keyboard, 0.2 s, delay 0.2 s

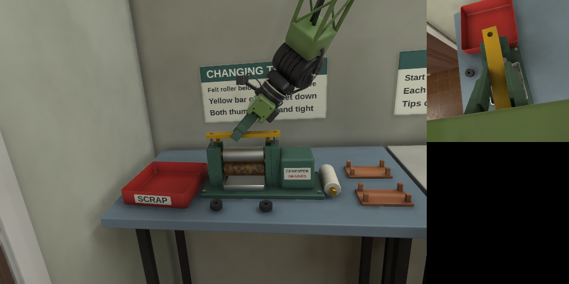R 29 267 784, -66 74 13, 19 0 98, 25. Base. Camera 411, -3 33 94, 100 9 0

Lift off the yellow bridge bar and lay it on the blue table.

> d1 f11 w28 x13
